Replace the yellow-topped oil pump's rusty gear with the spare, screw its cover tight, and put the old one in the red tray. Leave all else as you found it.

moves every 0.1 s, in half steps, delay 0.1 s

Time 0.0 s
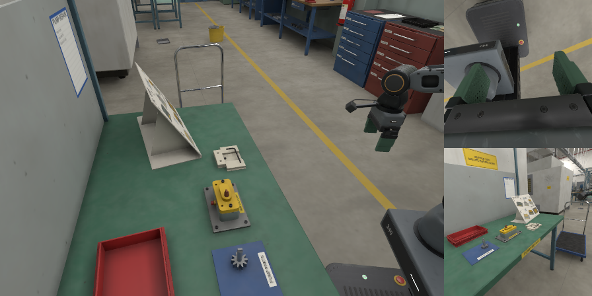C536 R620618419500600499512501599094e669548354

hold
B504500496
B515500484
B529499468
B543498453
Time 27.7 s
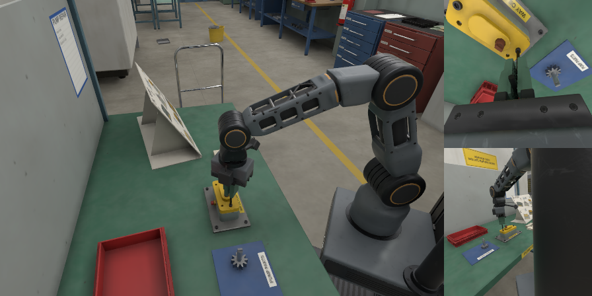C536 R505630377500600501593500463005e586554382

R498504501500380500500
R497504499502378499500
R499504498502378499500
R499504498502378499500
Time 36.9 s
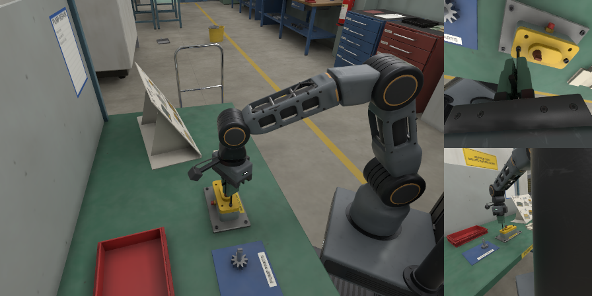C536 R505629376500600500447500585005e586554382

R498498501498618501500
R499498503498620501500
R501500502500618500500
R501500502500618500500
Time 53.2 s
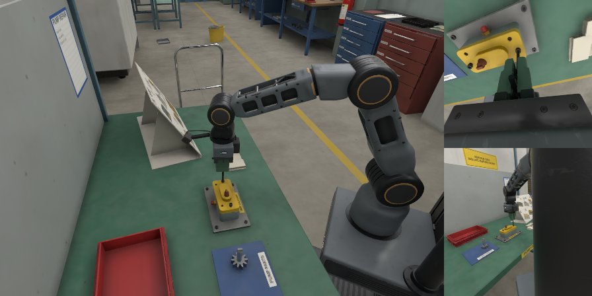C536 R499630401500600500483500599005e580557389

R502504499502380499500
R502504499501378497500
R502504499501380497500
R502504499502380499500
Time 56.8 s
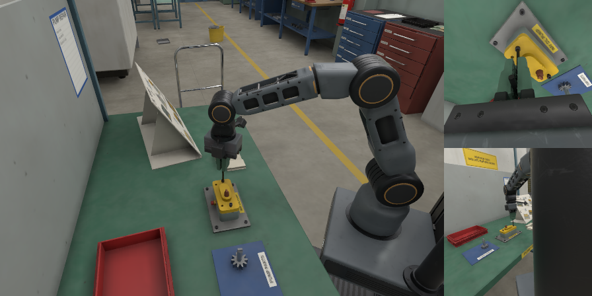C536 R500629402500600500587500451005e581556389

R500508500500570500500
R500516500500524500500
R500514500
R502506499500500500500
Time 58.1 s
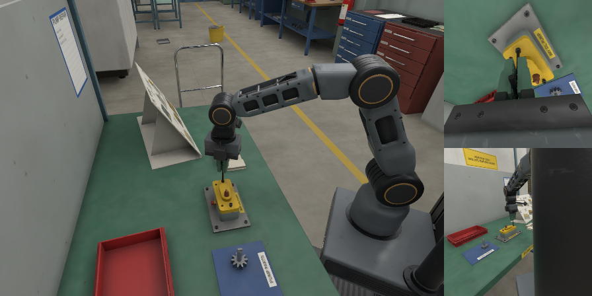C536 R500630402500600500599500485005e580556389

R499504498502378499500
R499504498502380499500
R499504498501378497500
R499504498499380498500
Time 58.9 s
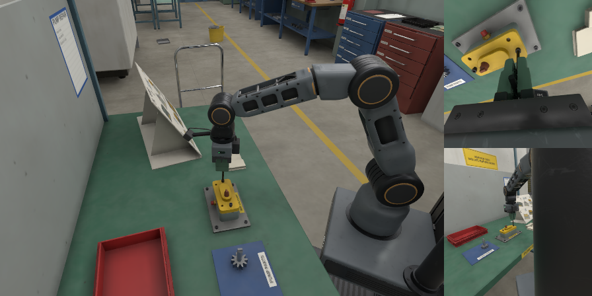C536 R499630401500600500496500600005e580556389

R502504499502380499500
R502504499501380497500
R502504499501380497500
R503504501500378500500
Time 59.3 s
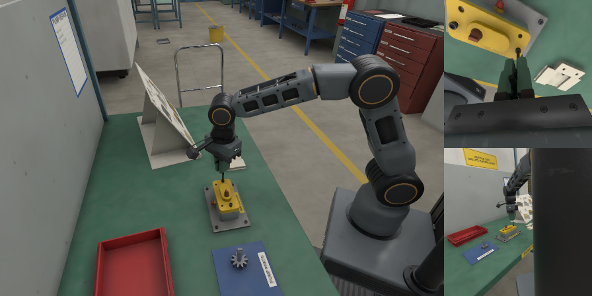C536 R499630401500600501420500560005e580556389

R503504501500380500500
R503504501502380499500
R501504502502380499500
R501504502502380499500
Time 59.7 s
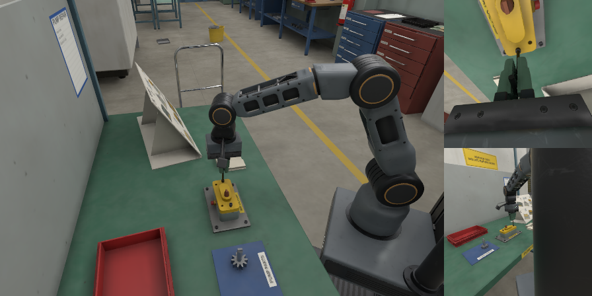C536 R500630401500600500403500475005e581556389

R501504502501378497500
R501502502502386499500
R501496502500428500500
R500492500500480500500
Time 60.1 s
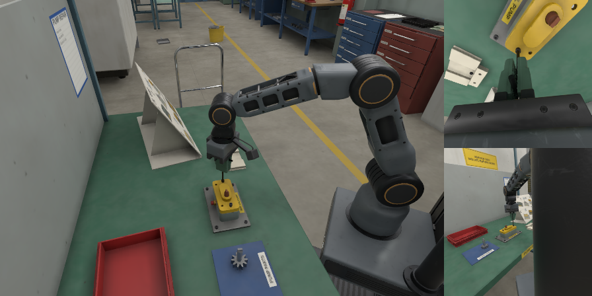C536 R500630401500600500456500410005e581556389

R500490500500544500500
R500494500500594500500
R499498498500614500500
R499500498500618500500
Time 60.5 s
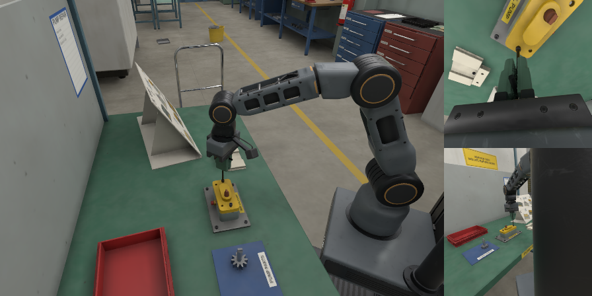C536 R500629401500600500436500423005e581556389

R499500498498618501500
R498500501498618501500
R498500501500620500500
R498500501500618500500
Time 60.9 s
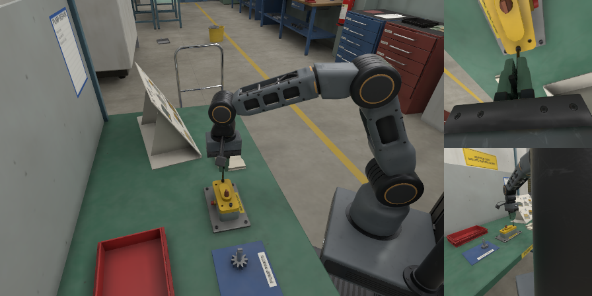C536 R500628401500600500400500501005e581556389

R498500501498618501500
R498500501498620501500
R498500501500620500500
R500500500500618500500
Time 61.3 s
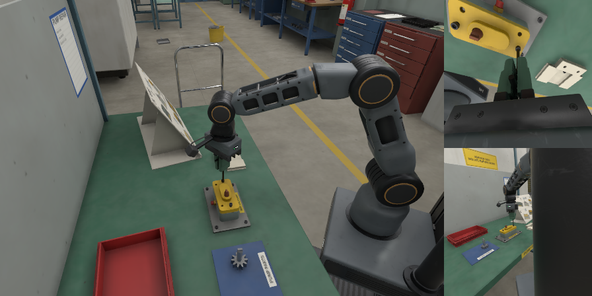C536 R499629401500600500437500578005e580556389

R501498502498618501500
R499498503498618501500
R499500503500620500500
R501500502500618500500
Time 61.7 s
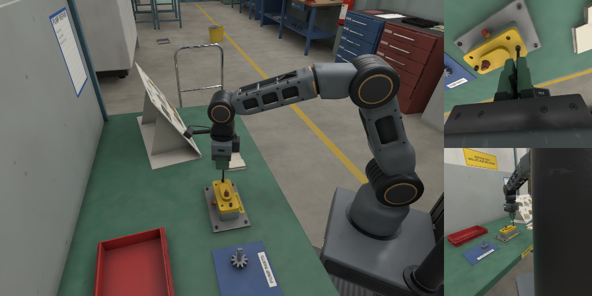C536 R499628401500600500520500598005e580556389

R501500502498618501500
R501498502499620503500
R500500500500620500500
R502500499500618500500
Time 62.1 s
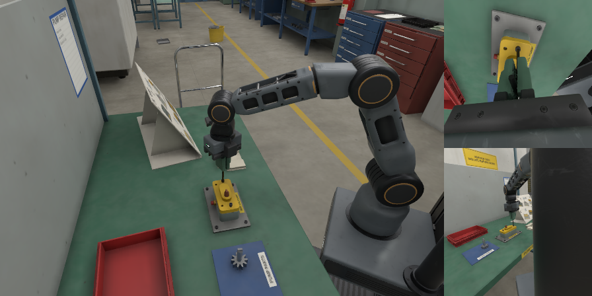C536 R500628402500600500589500546005e581556389

R503500501500618500500
R503498501498618501500
R502500499498618501500
R502502499500612500500
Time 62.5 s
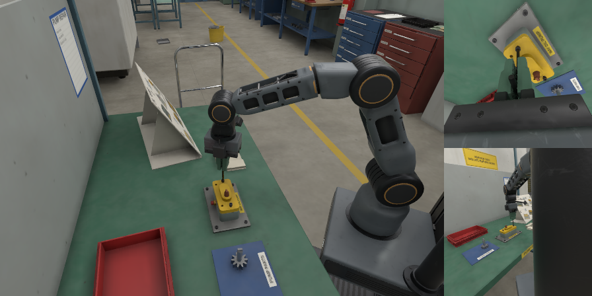C536 R500628402500600500592500461005e581556389

R502510499500570500500
R500516500500524500500
R500512500500504500500
hold
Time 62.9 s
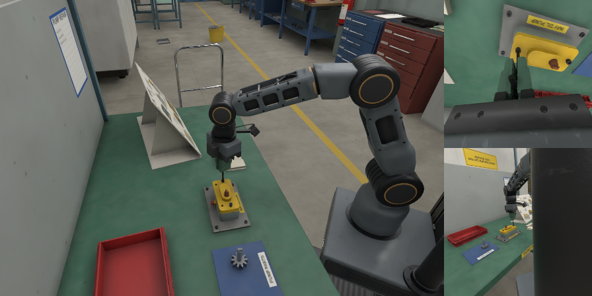C536 R500630402500600500559500419005e581556389

hold
R500506500500450500500
R498504501502400499500
R498504501502380499500
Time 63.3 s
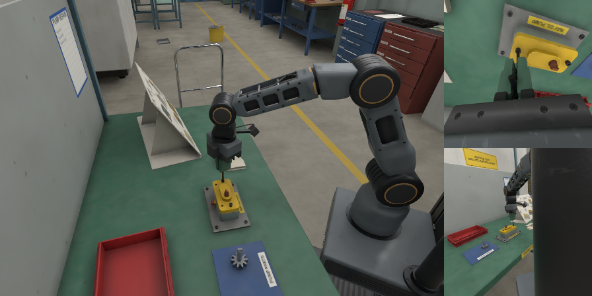C536 R500630402500600500569500427005e581556389

R498504501501380497500
R498504501501380497500
R497504499502380499500
R499504498500380500500
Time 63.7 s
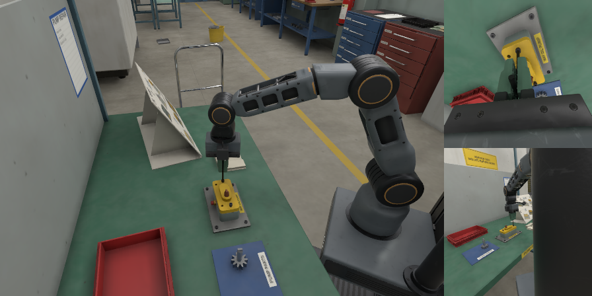C536 R500630402500600500600500507005e580556389

R499504498500380500500
R499504498501380497500
R499504498501380497500
R499504498500378500500
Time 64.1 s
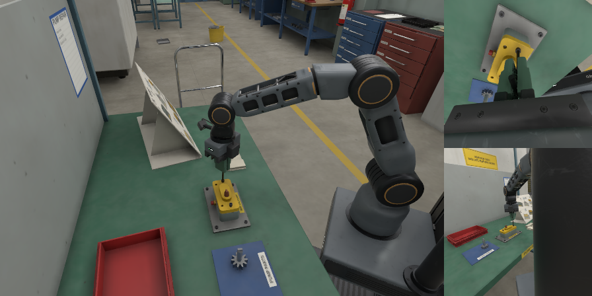C536 R499630401500600501558500581005e580556389

R502504499500380500500
R502504499502378499500
R502504499502378499500
R502504499501380497500
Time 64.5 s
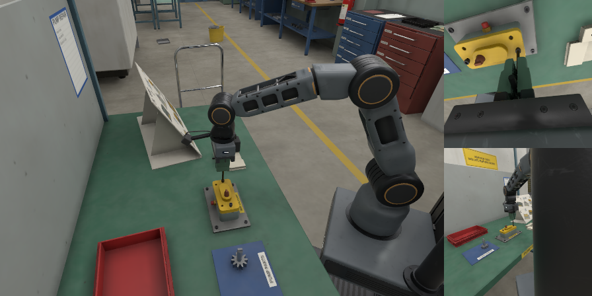C536 R499630401500600500473500596005e580556389

R502504499501380497500
R502504499502380499500
R502504499500380500500
R503504501502378499500
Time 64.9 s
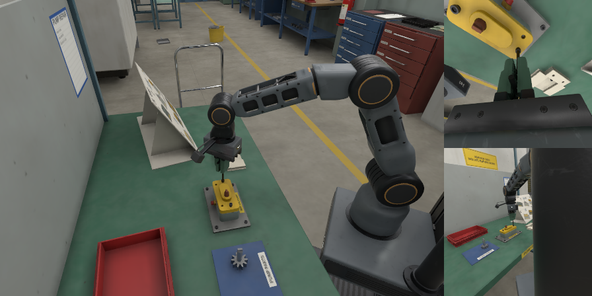C536 R500630401500600500409500541005e580556389

R503504501502380499500
R503504501502380499500
R501504502501378497500
R501504502501380497500
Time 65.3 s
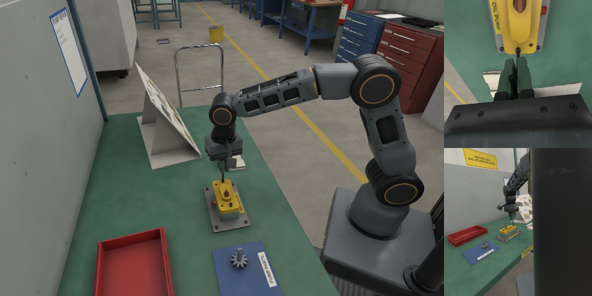C536 R500630401499600501411500455005e581556389

R501502502499388498500
R501496502500428500500
R501490502500480500500
R500490500500544500500
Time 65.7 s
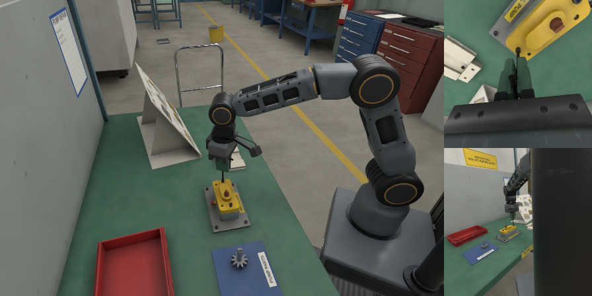C536 R500630401500600500464500407005e581556389

R500496500500592500500
R499500498500612500500
R499500498500618500500
R499500498498618501500
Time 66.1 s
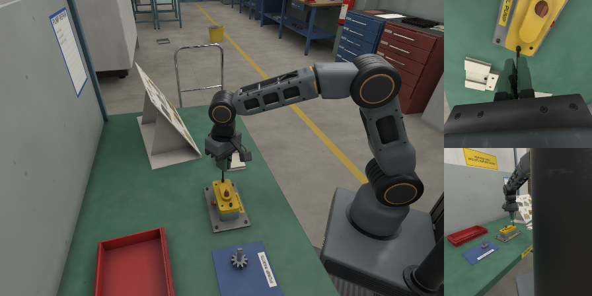C536 R500628401500600500421500439005e581556389

R497500499498620501500
R498500501500620500500
R498500501500618500500
R498500501500618500500
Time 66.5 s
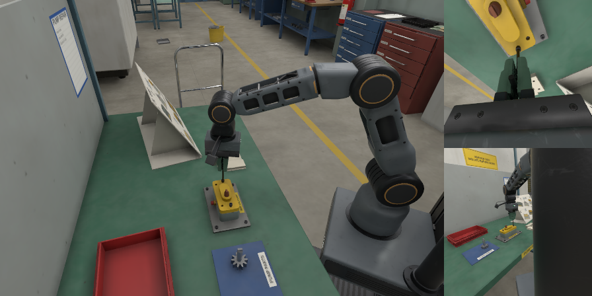C536 R500628401500600500403500522005e581556389

R498498501498618501500
R498500501498618501500
R501498502500620500500
R501500502500620500500
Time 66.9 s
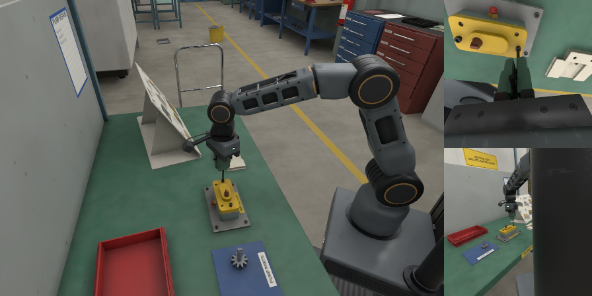C536 R499628401500600500456500590005e580556389

R499500503500618500500
R499500503498620501500
R501498502499618503500
R503498501500620500500
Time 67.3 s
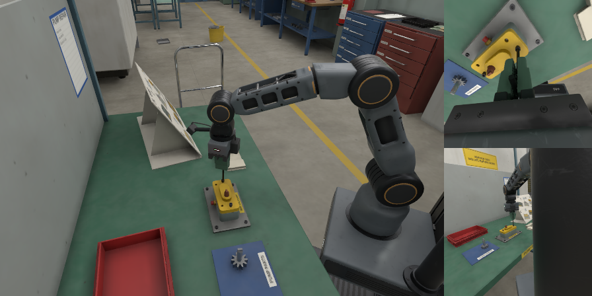C536 R499628401500600500541500591005e580556389

R502500499500618500500
R500502500500618500500
R501500502498620501500
R501498502498616501500
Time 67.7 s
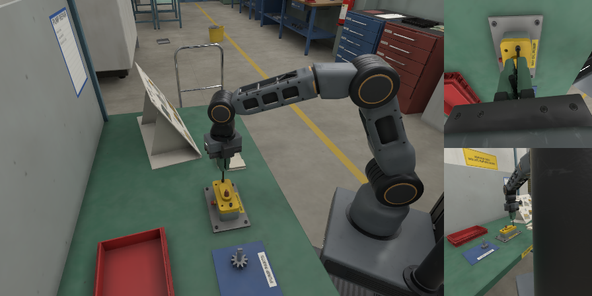C536 R500628401500600500597499525005e581556389

R503498501500618500500
R502500499500618500500
R502502499501612502500
R502510499501570502500
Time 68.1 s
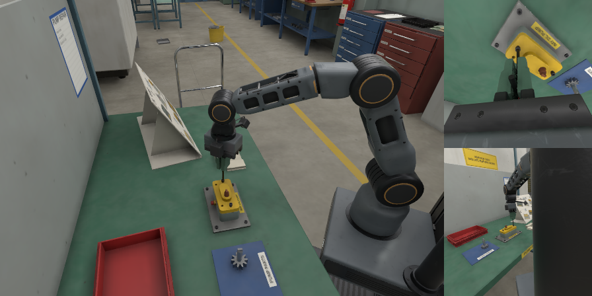C536 R500628402500600500581500441005e581556389

R502516499500524500500
R500512500
hold
hold
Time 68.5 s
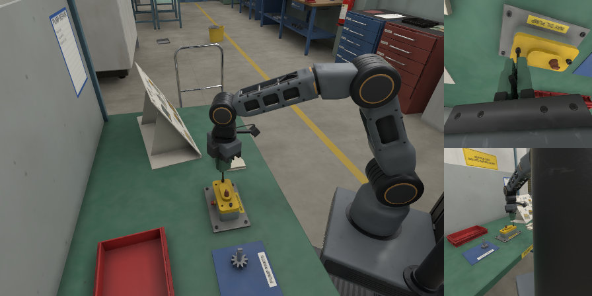C536 R500630401500600501559501419005e581556389

R500506500500452500500
R498504501499402498500
R498504501501380497500
R498504501502378499500
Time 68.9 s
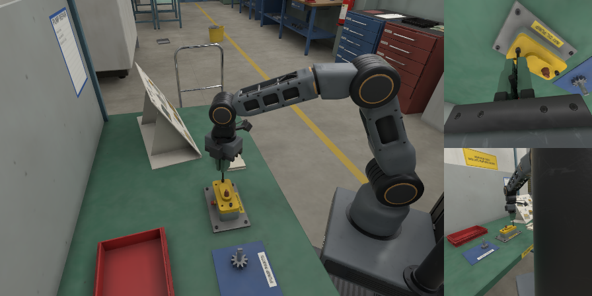C536 R500630402500600500588500453005e581556389

R498504501500380500500
R498504501502380499500
R499504498502380499500
R499504498502380499500
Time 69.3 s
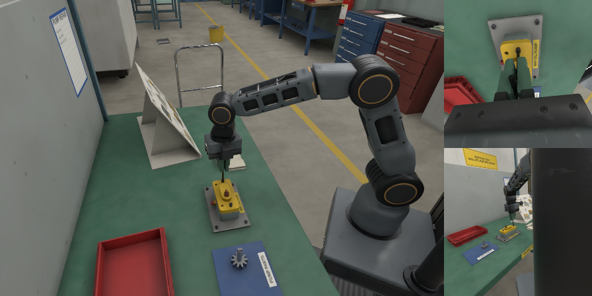C536 R500630402500600500592500539005e580556389

R499504498501378497500
R499504498501378497500
R501504497500378500500
R501504497500378500500
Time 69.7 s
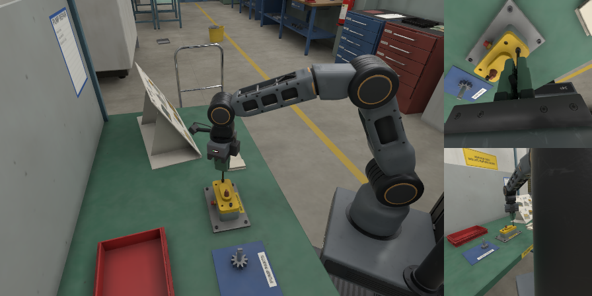C536 R499630401500600501529500596005e580556389

R501504497501378497500
R502504499501378497500
R502504499500380500500
R502504499500378500500
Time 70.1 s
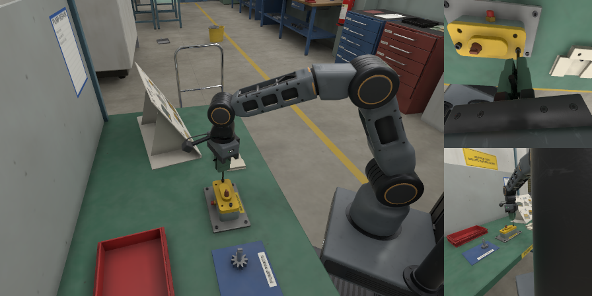C536 R499630401500600500444500583005e580556389

R502504499502378499500
R502504499502378499500
R503504501502378499500
R503504501501380497500
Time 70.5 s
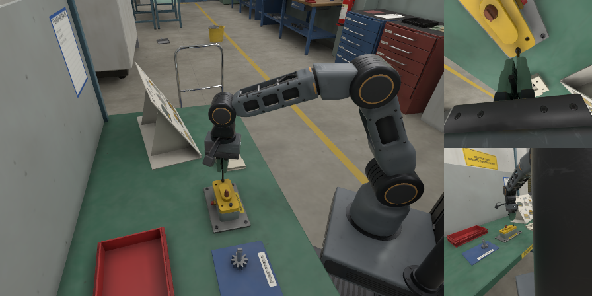C536 R500630401500600500400499508005e581556389

R501504502501378497500
R501504502502380499500
R501504502500378500500
R501504502500388500500
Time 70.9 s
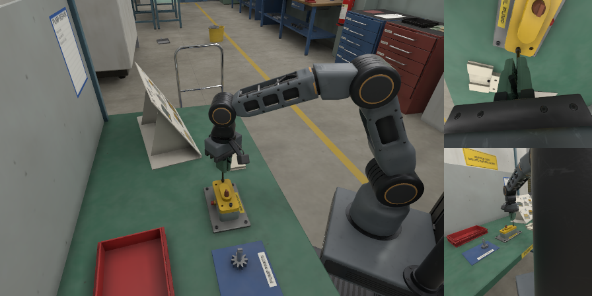C536 R500630401500600501430500428005e581556389

R501504502499428498500
hold
R500504500500494500500
hold
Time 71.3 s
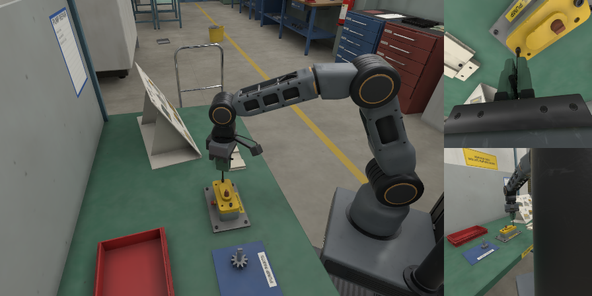C536 R500630401500600500466500406005e581556389

hold
R499478506501514497500
R498456515501532497500
R496462543503562498500
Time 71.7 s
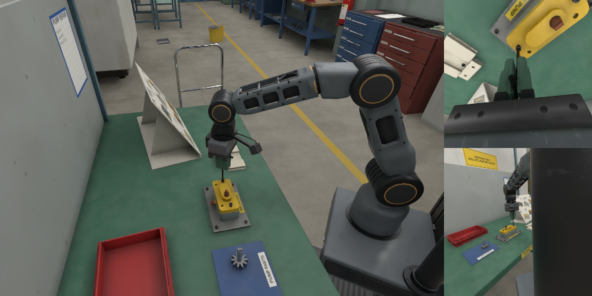C536 R500627402500600500459501409005e581556389

R492486566505588497500
R489502580507602496500
R489504583508606497500
R488504586511608498500
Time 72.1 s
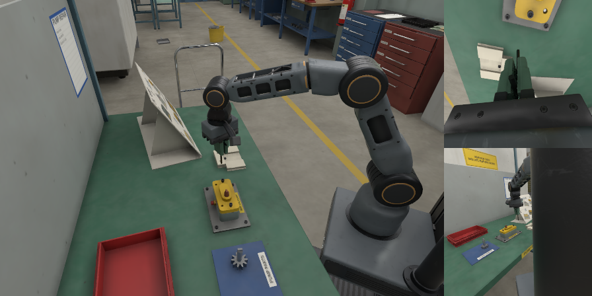C536 R498623416504600503412505453005e578558393

R487506588512610500500
R489510587513610501500
R489516587513606501500
R488534586514598503500
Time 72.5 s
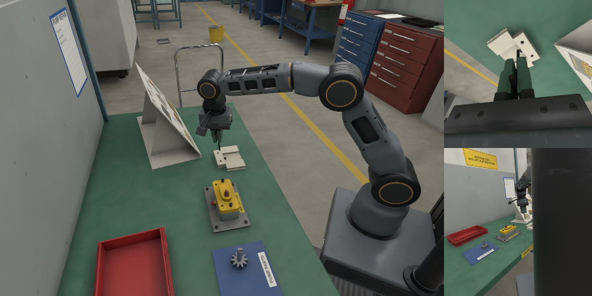C536 R496625435509599506405506531005e571564400

R490550577513584501500
R493548556510560501500
R495536536507538503500
R497520518504518502500
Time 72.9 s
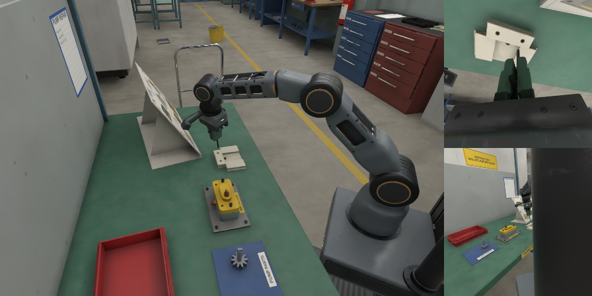C536 R494635450512599509436501577005e564573408

hold
hold
hold
R500516500500500500500
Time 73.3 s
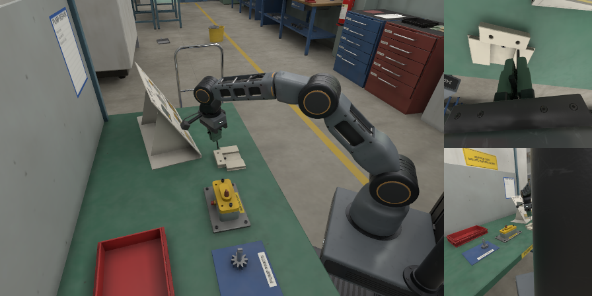C536 R494636451512599509440500580005e563574410

R500532500
R500536500
R500528500
R501520502
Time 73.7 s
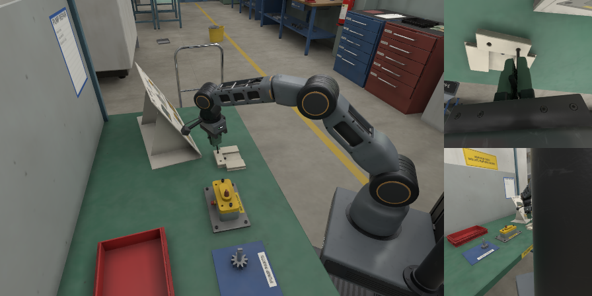C536 R494642451512599509440500580005e562575410

R501516502
hold
hold
hold
